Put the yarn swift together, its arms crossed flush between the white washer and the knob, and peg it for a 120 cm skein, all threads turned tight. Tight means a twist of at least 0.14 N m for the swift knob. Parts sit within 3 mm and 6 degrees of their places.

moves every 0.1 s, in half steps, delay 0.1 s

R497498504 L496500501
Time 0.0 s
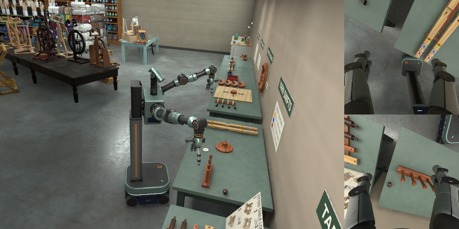C526 R551734578500600500485500599126t500425646i512574647m488574647e508697642 L610721852500600500515500401126t500575645i512426647m488426647e535689841

hold
L496500501
hold
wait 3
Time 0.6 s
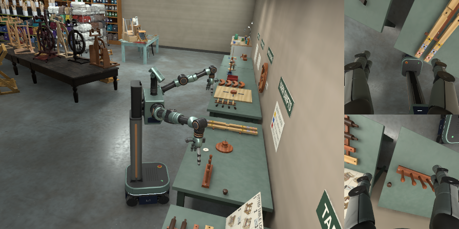C526 R551734578500600500485500599126t500425646i512574647m488574647e509697642 L610721852499600500515500401126t500575645i512426647m488426647e536690841

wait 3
R495496503 L494498501e498494500
R495490503e498494500 L494492501e498490500
R495482503e500486500 L496482501e500486500
R497474504e502478500 L496476501e502482500
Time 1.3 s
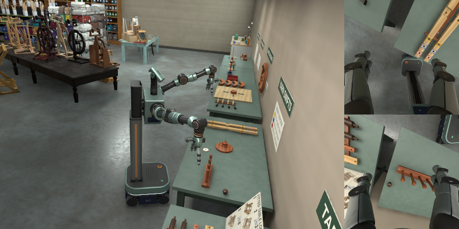C526 R551733578500600500485500599126t500425646i512574647m488574647e508697642 L609720852499600500515500401126t500575645i512426647m488426647e535688841

R497468504e502470500 L495472503e502474500
R497460504e502464500 L496464501e502466500
R495454503e504458501 L496456501e504466501
R496448501e510456504 L496450501e506466501
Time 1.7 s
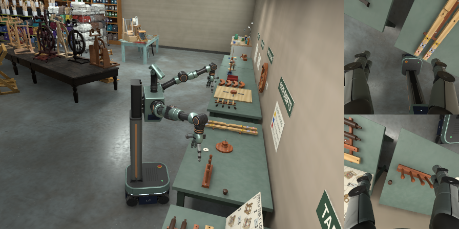C526 R551725578500600500485500599126t500425646i512574647m488574647e508688642 L610712852499600500515500401126t500575645i512426647m488426647e535680841

R498442502e515452507 L496444501e502458500
R497442504e513454506 L495444503e500454500
R497446504e508454503 L495446503e500454500
R495454503e500456500 L496454501e502458500
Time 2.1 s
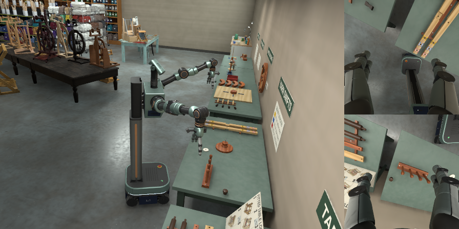C526 R551715578500600500485500599126t500425646i512574647m488574647e510680643 L610702852500600500515500401126t500575645i512426647m488426647e535673841

R495452503e500454500 L496452501e502456498
R497452504e500456500 L496454501e502458500
R497452504e500456500 L496454501e502458500
R497452504e500456500 L496454501e502458500
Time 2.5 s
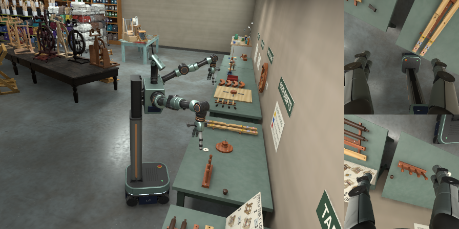C526 R551705578500600500485500599126t500425646i512574647m488574647e510670643 L610692852500600500515500401126t500575645i512426647m488426647e535663841

R495450503e502456500 L496452501e502458500
R495450503e502454500 L496452501e502456500
R495450503e502454500 L496450501e500456500
R497450504e502454500 L496452501e500456500
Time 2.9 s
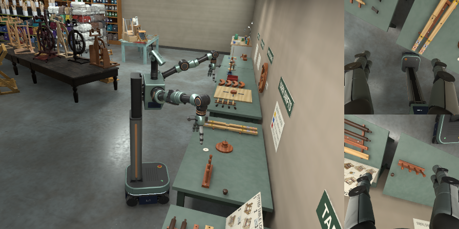C526 R551695578500600500485500599126t500425646i512574647m488574647e510660643 L610682852500600500515500401126t500575645i512426647m488426647e535653841

R497448504e504454501 L496450501e500456500
R497450504e504456501 L495452503e500458500
R495450503e502456500 L495452503e500458500
R495450503e502454500 L495452503e502456500
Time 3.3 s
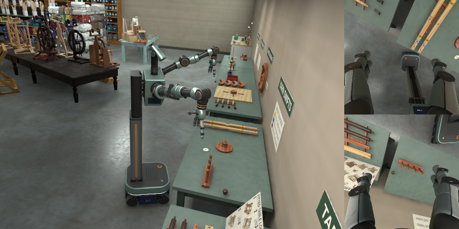C526 R551685578500600500485500599126t500425646i512574647m488574647e511650643 L610672852500600500515500401126t500575645i512426647m488426647e535643841

R495452503e500454500 L494452501e502458500
R495452503e500454500 L494452501e502458500
R495454503e498456500 L496454501e502460500
R497450504e502454500 L496452501e502458500
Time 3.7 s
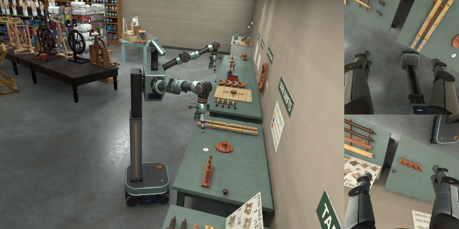C526 R551675578500600500485500599126t500425646i512574647m488574647e510640643 L609662852500600500515500401126t500575645i512426647m488426647e535633841

R497448506e504454503 L496450501e502456500
R497448506e504454503 L495450503e502456500
R495452503e500456500 L495454503e502458500
R495452503e500454500 L493454503e502458500
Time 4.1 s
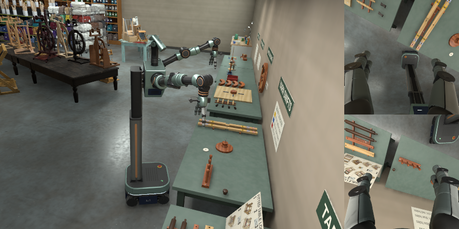C526 R551665578500600500485500599126t500425646i512574647m488574647e511630643 L610652852500600500515500401126t500575645i512426647m488426647e535623841

R495450503e500454500 L494452501e502456498
R495450503e500454500 L494452501e502458498
R495454503e498456500 L496456501e502460498
R495458505e492456497 L496460501e504464501
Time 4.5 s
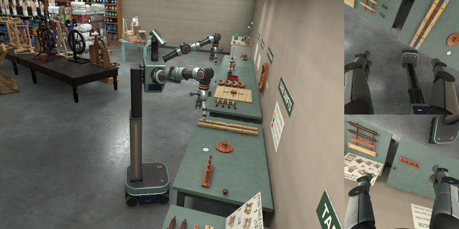C526 R551655578500600500485500599126t500425646i512574647m488574647e510620643 L610642852500600500515500401126t500575645i512426647m488426647e535613841

R495464505e487460494 L495466503e500456500
R495472503e490468496 L493472503e498464500
R495482503e500482500 L491480503e500480500
R495486505e504490501 L494488501e502496498
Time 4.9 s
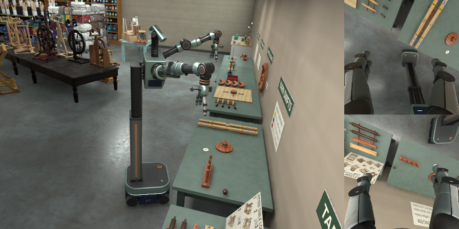C526 R551648578500600500485500599126t500425646i512574647m488574647e508611642 L610635852499600500515500401126t500575645i512426647m488426647e535602841

R497492506e502496502 Le502502498
Re502500500
hold
hold
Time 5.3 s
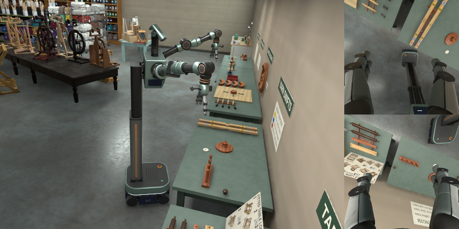C526 R551648578500600500485500599126t500425646i512574647m488574647e508610642 L610635852499600500515500401126t500575645i512426647m488426647e535603841

hold
B500500499
B501499493
B503498483
B504498473
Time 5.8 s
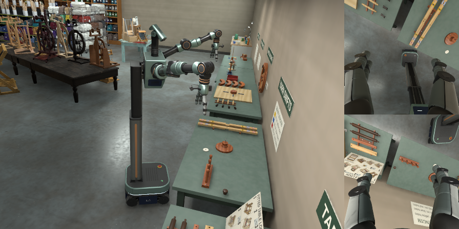C526 R549648577500600500486500599126t500425646i512574647m488574647e507610642 L610635851499600500514500401126t500575645i512426647m488426647e536603841

L494500497 B505497463
B507496454
B508495447
B509494439
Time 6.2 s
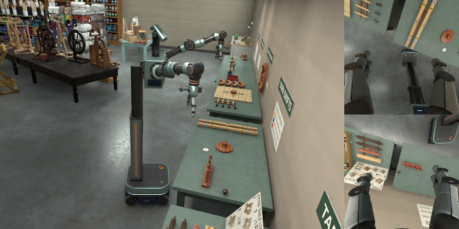C526 R532648568500600500496500600126t500425646i512574647m488574647e497610636 L620635834499600500504500400126t500575645i512426647m488426647e545602831

B510493433
B511493427
B512492423
B512492419
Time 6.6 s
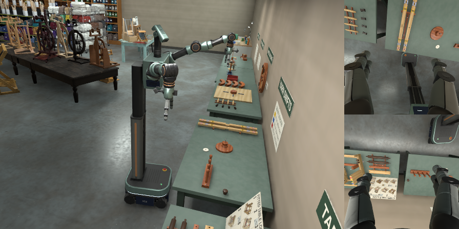C526 R496648555500600500515500599126t500425646i512574647m488574647e474610628 L634635798499600500485500401126t500575645i512426647m488426647e560602810

B512491417
B512492415
B512492418
B512492420
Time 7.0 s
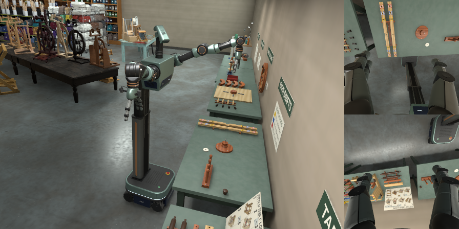C526 R449648548500600500538500592126t500425646i512574647m488574647e445610625 L642635751499600501461500408126t500575645i512426647m488426647e572602781

B511492424
B511493426
B510493431
B509494439
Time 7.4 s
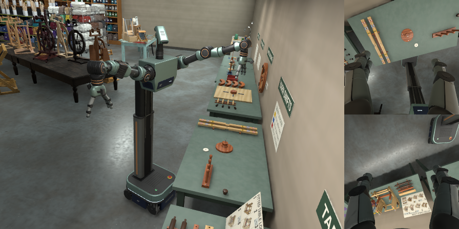C526 R404648553500600500558500581126t500425646i512574647m488574647e418610629 L638635707500600501441500419126t500575645i512426647m488426647e577602752

B508495446
B507496455
B505497464
B504497474
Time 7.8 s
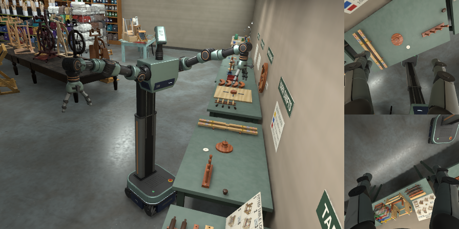C526 R373648562500600500571500571126t500425646i512574647m488574647e400610635 L629635676500600501429500430126t500575645i512426647m488426647e576602730

B502498483
R503496509
hold
hold
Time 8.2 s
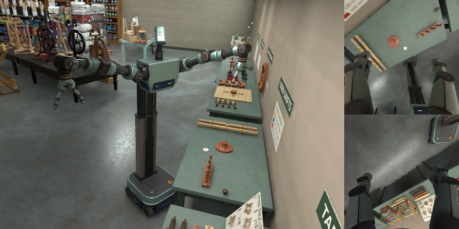C526 R363648566500600500575500566126t500425646i512574647m488574647e393610638 L625635666500600501425500434126t500575645i512426647m488426647e575602723

hold
hold
hold
hold
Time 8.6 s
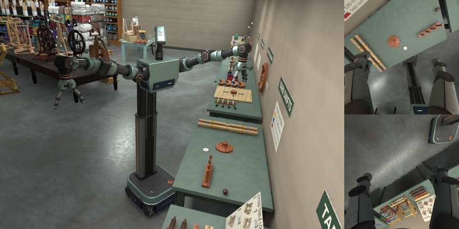C526 R363647567500600500575500567126t500425646i512574647m488574647e394610637 L625635667500600501425500434126t500575645i512426647m488426647e575602723

hold
hold
hold
L492504497t500496500i500504500m500504500
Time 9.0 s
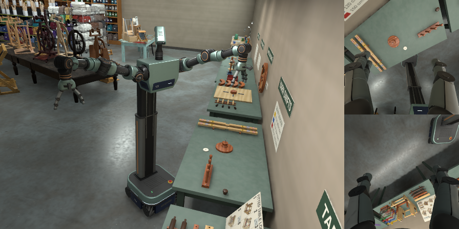C526 R363648566500600500575500567126t500425646i512574647m488574647e394610637 L625635667500600501425500434126t500575645i512426647m488426647e575602723

L483510483498498500500t500488500i500512500m500512500
L477512478t500488500i500512500m500512500
L484506489500498500500t500490500i500511500m500511500
Lt500493500i500511500m500511500
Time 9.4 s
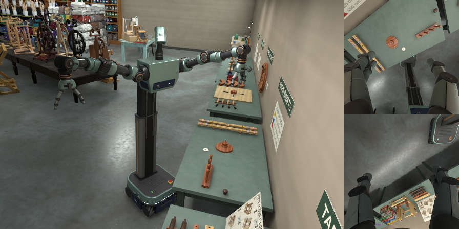C526 R363648566500600500575500567126t500425646i512574647m488574647e394610637 L621637662500600500426500433106t500562646i512439647m488439647e574605721

Lt500495500i500511500m500511500
Lt500495500i500511500m500511500
Lt500494499i500511498m500511498
Lt500492500i500511494m500511494
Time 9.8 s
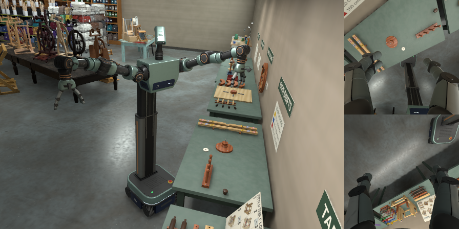C526 R363648567500600500575500567126t500425646i512574647m488574647e394610637 L622637662500600500426500433085t500555646i512453646m488453646e574605721

Lt500492499i500511489m500511489
Lt500491498i500505493m500505493
L499502506t500491495i500503495m500503495
L501508504t500491491
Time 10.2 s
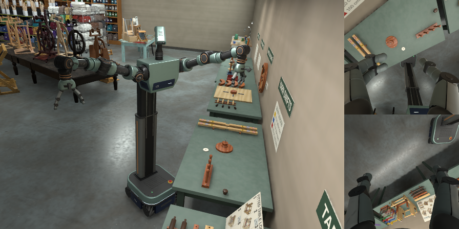C526 R363648566500600500575500567126t500425646i512574647m488574647e394610637 L621637662500600500426500433065t500546644i512463638m488463638e574605721

L502516500500498500500t500494496i500501499m500501499
L502524498500498498500t500492500i500506498m500506498
L505532495500498498500t500501501i500500499m500500499
L505540493t500499497i500499500m500499500e506534489
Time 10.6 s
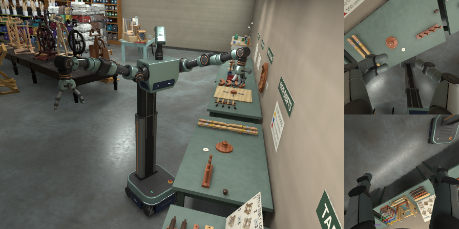C526 R363648567500600500575500567126t500425646i512574647m488574647e394610637 L622640661501600501427501432052t500536640i512467635m488467635e575608719

L506550491500496500500t500503498e507550485
L506558489500496498500t500500496e509558481
L506564489500496498500e507562483
L504572490500494498500
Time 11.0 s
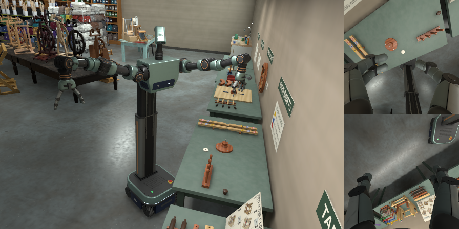C526 R363648566500600500575500567126t500425646i512574647m488574647e394610637 L624651657501600501428502430056t500537636i512465636m488465636e576617717

L501578492500494498500
L497584493500494500500
L495588493500494500500
L492594497500494498500
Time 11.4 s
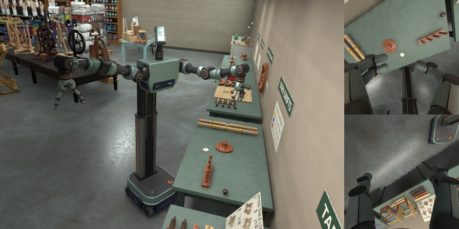C526 R363648566500600500575500567126t500425646i512574647m488574647e394610637 L624669654502600502432502427055t500537635i512465636m488465636e577634714

L487596502500494498500
L485600506500492500500
L482600509498492500500
L477604514498492500500
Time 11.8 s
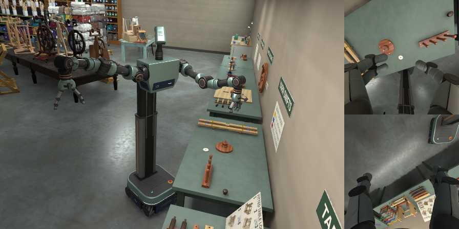C526 R363648566500600500575500567126t500425646i512574647m488574647e394610637 L622689654502600502436503424055t500537635i512465636m488465636e575652713

L470602521500492500500
L467600525500490500500
L465596528498490502500
L462592534498490502500
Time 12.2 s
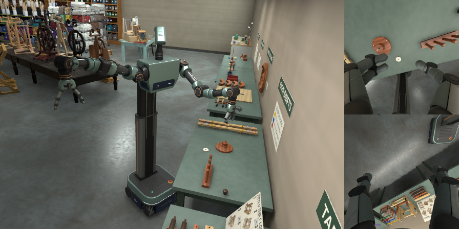C526 R363648566500600500575500567126t500425646i512574647m488574647e394610637 L616711657502600502441503420055t500537635i512465636m488465636e569673717

L459586538500490502500
L458582542500490500500
L458576545500490500500
L455568547498490502500
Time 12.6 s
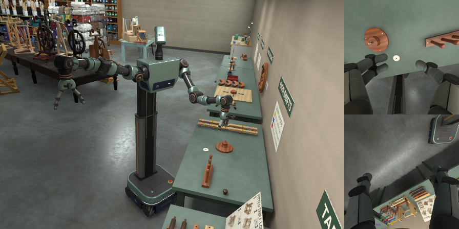C526 R363648567500600500575500567126t500425646i512574647m488574647e394610637 L607730665502600501447502415055t500537635i512465636m488465636e560690724

L455562547498490502500
L457556547500490502500
L462548546500492502500
L464542545500492500500
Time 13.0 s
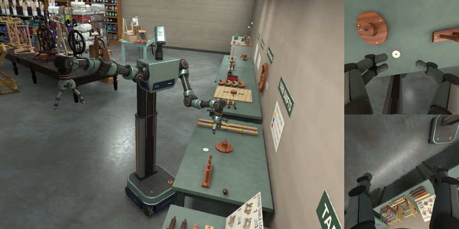C526 R363648567500600500575500567126t500425646i512574647m488574647e394610637 L598742674501600500453500412055t500537635i512465636m488465636e550703734

L466536543500492500500
L469530539500492502500
L472524536500492502500
L476518530500494500500
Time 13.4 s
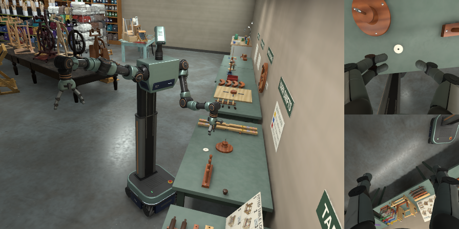C526 R363648567500600500575500567126t500425646i512574647m488574647e394610637 L591750683500600500458500409055t500537635i512465636m488465636e542710742

L481514527500496500500
L486510520500496500500
L491508515
L494504509
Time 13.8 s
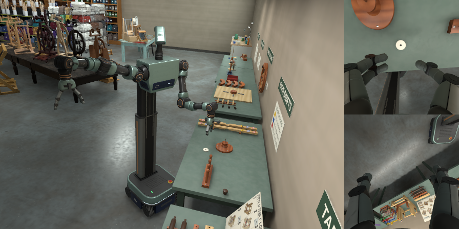C526 R363648567500600500575500567126t500425646i512574647m488574647e394610637 L588753687500600500461500408055t500537635i512465636m488465636e537712746

hold
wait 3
L499498504
L501496506
hold
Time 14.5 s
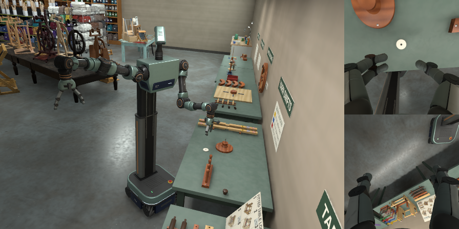C526 R363648567500600500575500567126t500425646i512574647m488574647e394610637 L587753688500600500461500408055t500537635i512465636m488465636e536713747

hold
L499500504
L499510504
L500522502
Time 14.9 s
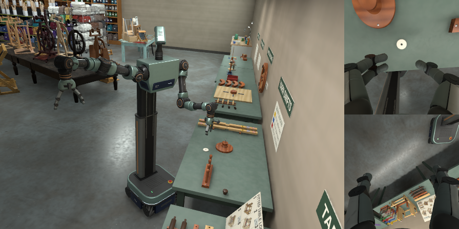C526 R363648567500600500575500567126t500425646i512574647m488574647e394610637 L587753688500600500461500408055t500537635i512465636m488465636e536713747

L500544502
L499566504
L499584504
L500594502500500500500
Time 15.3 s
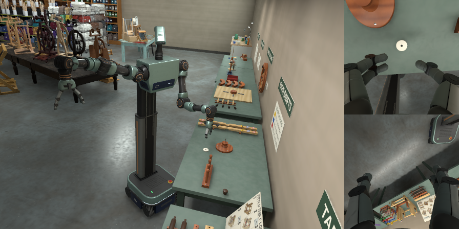C526 R363648567500600500575500567126t500425646i512574647m488574647e394610637 L587762688500600500461500408055t500537635i512465636m488465636e536714749

L502594502
L502588502
L500566502
L499544504
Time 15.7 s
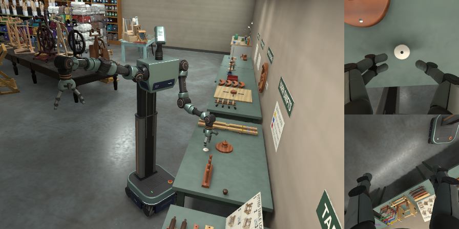C526 R363648567500600500575500567126t500425646i512574647m488574647e394610637 L587782688500600501461501408055t500537635i512465636m488465636e538714750

L500524502
L500512502
L500504502
hold
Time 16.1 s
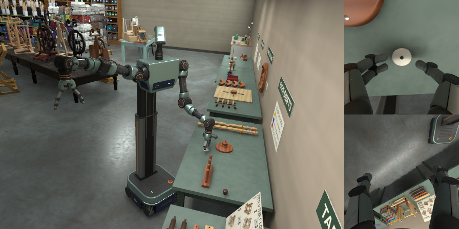C526 R363648567500600500575500567126t500425646i512574647m488574647e394610637 L587789688500600500461500408055t500537635i512465636m488465636e539713749

hold
hold
L500506502
L500516502
L502520502
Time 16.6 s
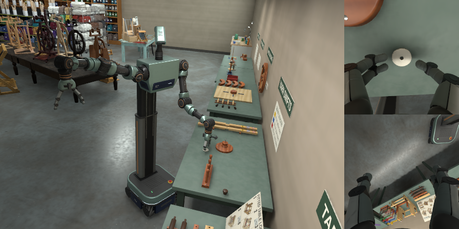C526 R363648567500600500575500567126t500425646i512574647m488574647e394610637 L587790688500600500461500408055t500537635i512465636m488465636e539713749

L502520502
L500518502
L499514504
L499508504
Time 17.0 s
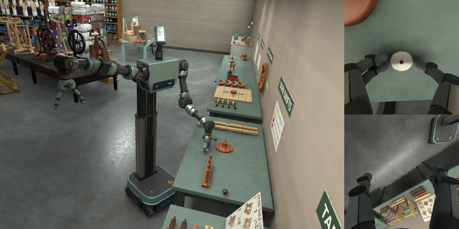C526 R363648567500600500575500567126t500425646i512574647m488574647e394610637 L587794688500600500461500408055t500537635i512465636m488465636e541713748

hold
hold
Li500499500m500499500
Lt500498498i500504495m500504495
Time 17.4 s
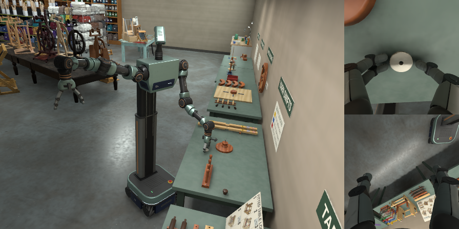C526 R363648567500600500575500567126t500425646i512574647m488574647e394610637 L587795688500600500461500408055t500537634i512465636m488465636e541713748

L501504504t500495495i500505495m500505495
L501506504m500505496
Li500504499m500504499
L500500502i500505499m500505499
